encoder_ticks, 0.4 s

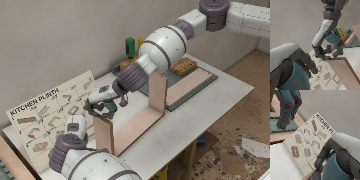R joints 102 3 -105 82 50 -63 78, 745 259 251, 8 -1 -100, 96 27 7, 3, tips 24 42 131, 26 76 135, 9 54 92. L joints 90 76 -90 92 140 -36 -66, 705 419 301, 26 -29 -92, -60 70 -39, 50, tips 21 -23 153, 30 -94 154, 6 -93 155. Torso joints 547. Base. Camera 190 902 1078, 40 -66 -63, -85 -52 0
3208,2082,858,2975,2621,1335,2932,3,24,42,131,26,76,135,9,54,92,3069,2911,1026,3093,3643,1644,1301,50,21,-23,153,30,-94,154,6,-93,155,547,0,0,2048

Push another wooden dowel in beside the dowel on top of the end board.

3192,2074,850,2958,2604,1339,2937,6,25,38,135,26,76,135,9,54,92,3067,2910,1025,3092,3644,1644,1300,50,22,-23,153,30,-94,154,6,-93,155,546,0,0,2048
